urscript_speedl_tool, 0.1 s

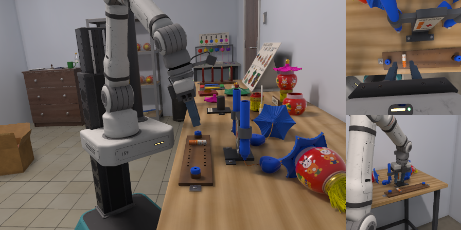R 51 203 714, 25 97 0, -9 3 -100, 33. Base. Camera 287, -2 25 97, 100 6 0

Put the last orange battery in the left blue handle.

speedl(in_tool([-0.014, 0.002, 0.075, -0.05, -0.63, 0.06]), a=5)
rq_move(179)
set_base([0.000, 0.000, 0.00])
